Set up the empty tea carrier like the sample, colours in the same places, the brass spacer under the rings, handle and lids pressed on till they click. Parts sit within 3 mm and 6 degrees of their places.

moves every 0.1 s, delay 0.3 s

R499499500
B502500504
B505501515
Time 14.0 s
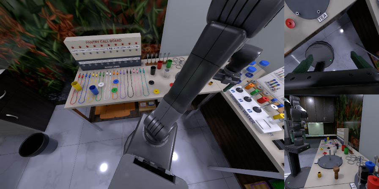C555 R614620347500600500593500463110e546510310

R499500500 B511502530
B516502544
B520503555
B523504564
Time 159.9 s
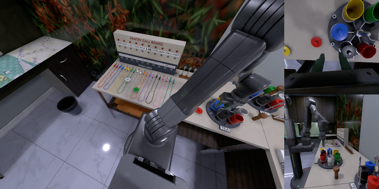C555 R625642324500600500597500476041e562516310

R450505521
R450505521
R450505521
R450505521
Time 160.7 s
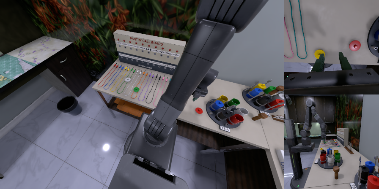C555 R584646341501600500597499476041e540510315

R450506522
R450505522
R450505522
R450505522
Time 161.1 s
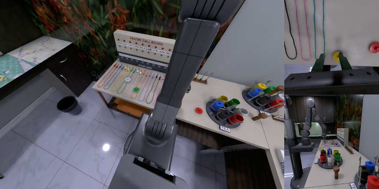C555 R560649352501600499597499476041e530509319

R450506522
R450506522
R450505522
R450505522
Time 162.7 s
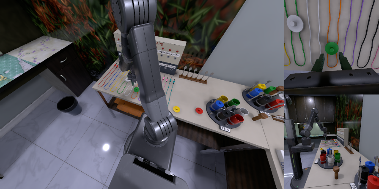C555 R485658384501600500597499476041e493520336

hold
R502499499
R503499499
hold
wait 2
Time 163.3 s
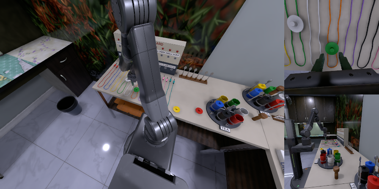C555 R486658384500600500597499476041e493520336

R501507499
R501516499
R501524499
R500526499
R500522499
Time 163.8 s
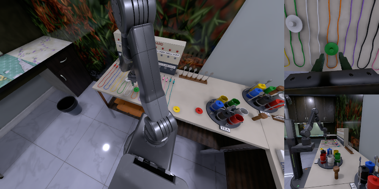C555 R486660384500600500597499476041e492520337

R501515499
R501507499
hold
hold
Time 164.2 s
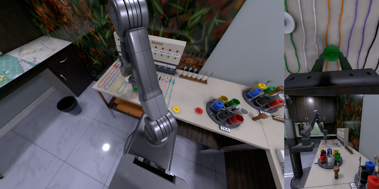C555 R486669384501600500597499476041e488527345

R501499499500500501467
hold
hold
hold
hold
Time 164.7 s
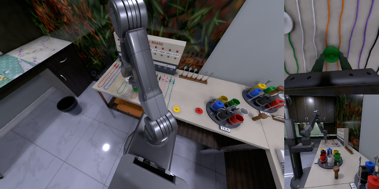C555 R486671384500600500597500476041e488528346

hold
hold
R500500499501500500494
hold
R500500499500500500500
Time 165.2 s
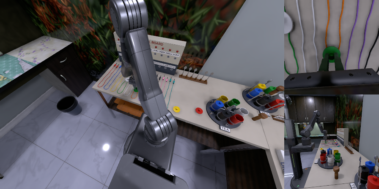C555 R486671384500600500597500476014e488528346

hold
hold
R501490499
R503480499
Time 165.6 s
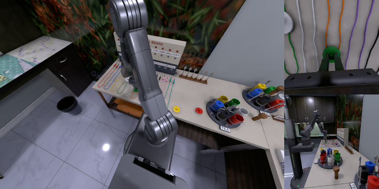C555 R486671384500600500597500476014e488528346

R515477496
R528480493
R542484490
R551488488
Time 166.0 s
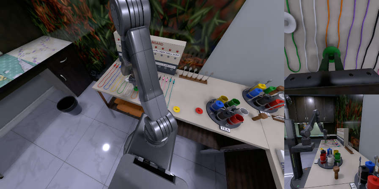C555 R487666384500600500597500476014e490525343

R554491487
R555492487
R555493487
R555493486
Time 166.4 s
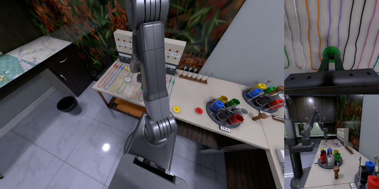C555 R505660379499600500597501476014e501519338

R555493486
R555492486
R555492487
R556492488
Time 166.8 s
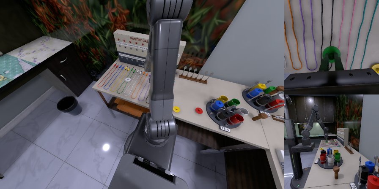C555 R529657374499600500597501476014e514515335

R556493487
R555493487
R555493487
R555492488
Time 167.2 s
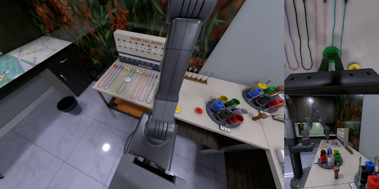C555 R553653368499600500597501476014e527514331

R555492487
R555493487
R555493487
R555493487
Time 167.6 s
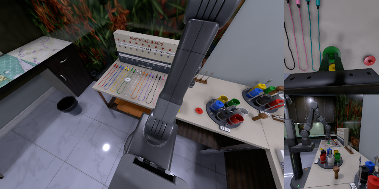C555 R573651363499600500597501476014e539514328

R555492487
R555492487
R554492487
R554493487
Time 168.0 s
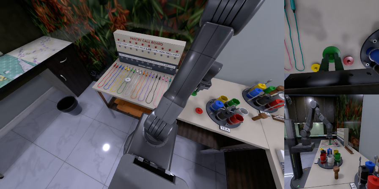C555 R600647357499600500597501476014e550516325

R554493487
R554492487
R553492487
R553492487
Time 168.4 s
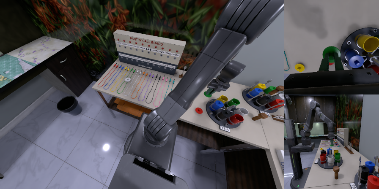C555 R624644351499600500597501476014e562520324

R553492487
R552492487
R550494488
R546497489
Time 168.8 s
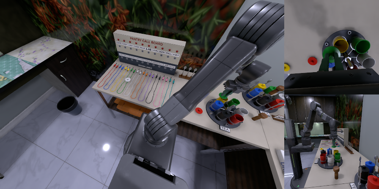C555 R648641346499600500597501476014e575527322

R534503491
R519507495
R507505498
hold
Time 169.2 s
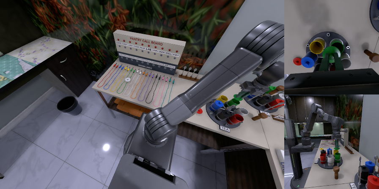C555 R669639341499600500597501476014e588537321

R499499499500500499500
hold
hold
hold
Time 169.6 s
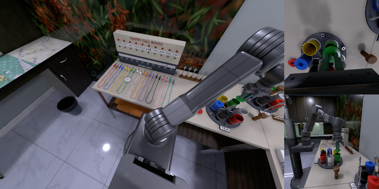C555 R672641340500600500597500476014e592540321

hold
R498499500
R497498500
R497498500
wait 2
R499510500
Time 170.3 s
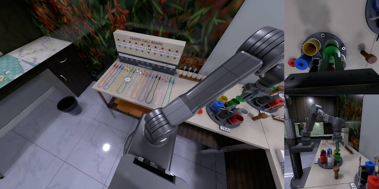C555 R672641340500600500597500476014e592540321

R499519500
R499520500
R499514500
R498511499
R498510499
